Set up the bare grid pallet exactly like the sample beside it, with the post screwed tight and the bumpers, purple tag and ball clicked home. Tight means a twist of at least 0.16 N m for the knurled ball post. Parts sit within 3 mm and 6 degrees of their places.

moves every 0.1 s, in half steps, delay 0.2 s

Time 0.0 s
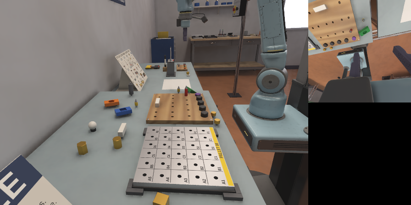C522 R542521499500600500511500599072e617463467

hold
B500505500
B500518500
B499531500
B499538500
B500534500
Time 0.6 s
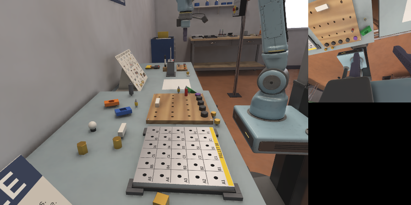C522 R541521494500600500511500599072e617463464

B500521500
hold
hold
hold
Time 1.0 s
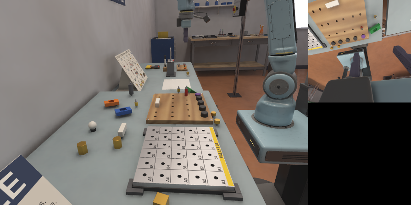C522 R540521481500600500511500599072e616463450

hold
hold
R502504502500506500500
R505510503500516500476
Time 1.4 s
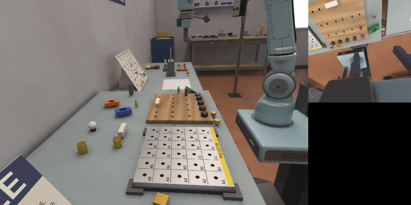C522 R540521482500600500511500599072e616463451

R507528507500534500500
R512548508500554500500
R514562512500564500500
R517568515500568500500
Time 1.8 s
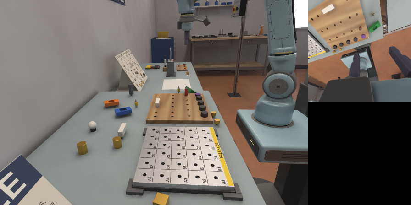C522 R542526483500600500530500596057e616463451

R519574517500570500500
R519574515500570500500
R519570515500568500500
R517570517500564500500
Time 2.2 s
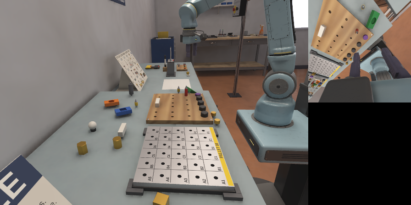C522 R545541486500600500574500568048e615463452

R515568514500552500500
R510562508500538500500
R507542503500520500500
R502524502
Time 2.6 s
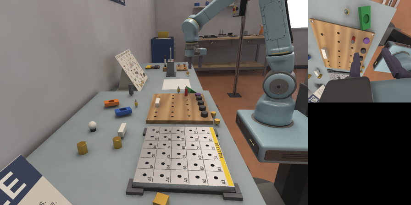C522 R549557490500600500595500530048e612464454

hold
hold
hold
hold
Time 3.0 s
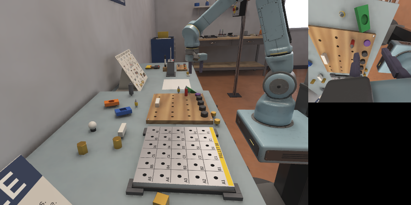C522 R549561490500600500597500525048e609465456

hold
R501500504500508502500
R501500506501520504500
R504500511497542507500
R507498517494562509500
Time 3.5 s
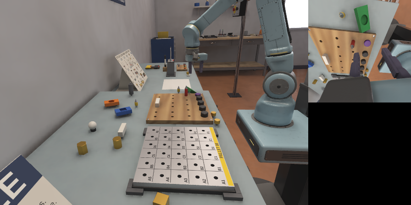C522 R550561490499600500598501521048e609465456

R510498521492572512500
R510498521490574512500
R510500521488574512500
R512500522488574510500
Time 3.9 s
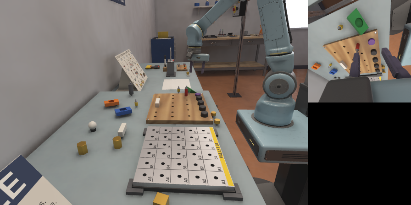C522 R551561494491600497596508474048e611465456

R514500520485574509500
R513500518481574509500
R515500518479574510500
R515502518479572510500
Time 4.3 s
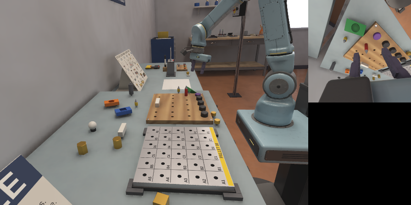C522 R554561498481598495565508425048e613464456

R515502516477572508500
R517502513475572509500
R517502513473572509500
R516502511471570507500
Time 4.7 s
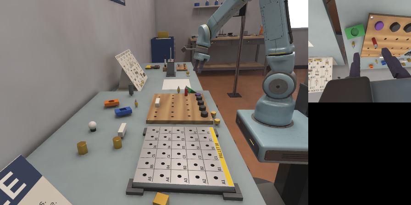C522 R557562502471595492514496401048e615464456

R514502510469568506500
R516504509469568506500
R514508508467566506500
R514514508465566506500
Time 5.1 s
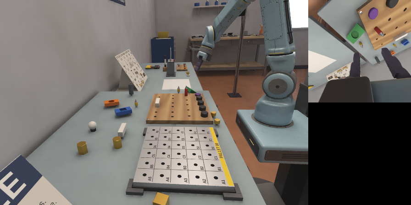C522 R561562505461591489461473412048e617464457

R514536508462566505500
R509558506462562505500e475514543
R507572505466552504500
R509570503476538502500
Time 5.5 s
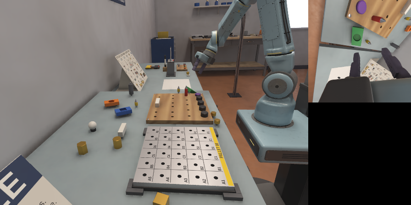C522 R564568506451586487427452452048e615465460

R504552501488520500500
R500530500496508501500
R500512500
R500504500500500500500
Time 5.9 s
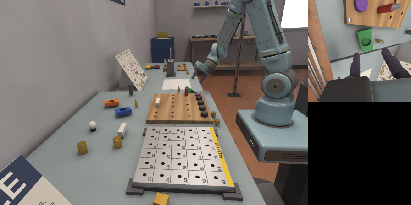C522 R565581507447584486419445479048e608469471

R500500500
hold
hold
hold
R494508499
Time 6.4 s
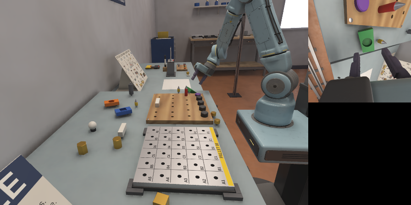C522 R565582507447584486419445480048e607470472

R485516497
R481522495
R483524495
R485526497
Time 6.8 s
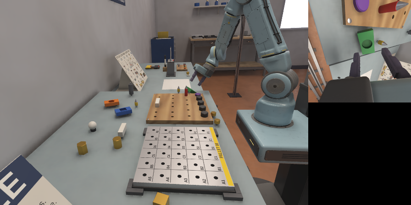C522 R563584506447584486419445480048e605471473

R483526497
R483524497
R485522495
R487514496
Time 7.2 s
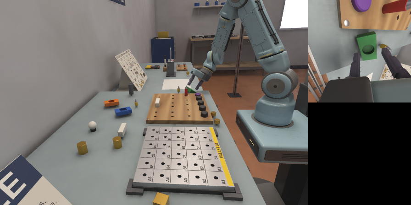C522 R559590505447584486419445480048e600474477

R491506497
R496502499
hold
hold
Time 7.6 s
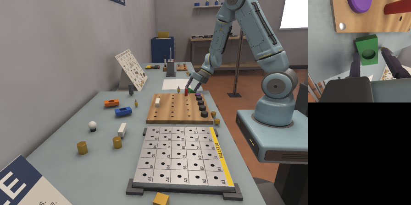C522 R557593505447584486419445480048e597476478

R500500500500500500483
hold
hold
hold
hold
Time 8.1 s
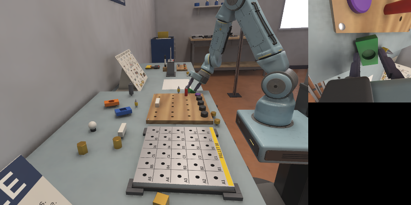C522 R556593505447584486419445480040e597476478

hold
hold
hold
R500482500
R500462500
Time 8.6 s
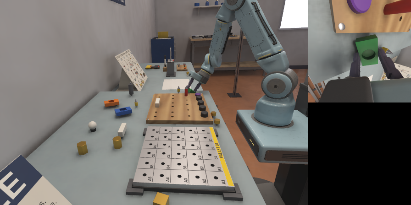C522 R556593505447584486419445480039e597476478

R502440500
R500426498502500500500
R497422486506492501500
R493428471512480500500
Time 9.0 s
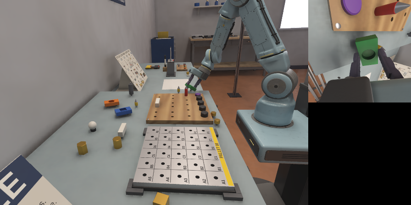C522 R557585505447584486419445479039e602472473

R486452448524462500500
R480476424535444500500
R476490415538438499500
R473494409538434499500
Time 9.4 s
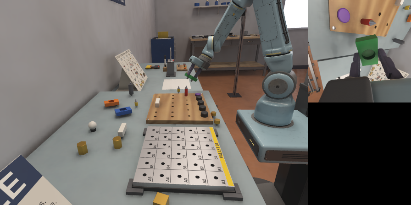C522 R555570498449585487424448460039e612465460

R473494409535436500500
R473494407534434498500
R473494407534434498500
R470494404534432498500
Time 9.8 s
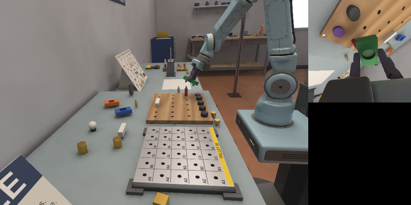C522 R549568478455589489455467417039e617463451

R470494402532430498500
R470494400530430497500
R469494398528432497500
R469496396528430497500
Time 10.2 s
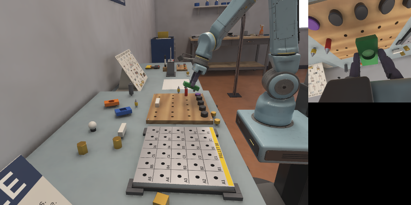C522 R543567457462592491504492400039e618462445

R471496397526430495500
R473496395526430495500
R472496389524428496500
R472498389522428496500
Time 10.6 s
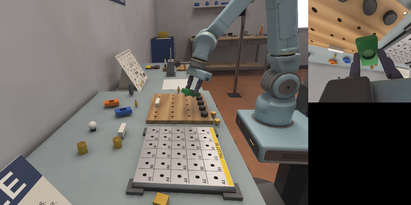C522 R536566434469595492555511417039e614463440

R476498389521426494500
R478498388519428494500
R478500388517428495500e444522472
R480502390517428495500e442526470
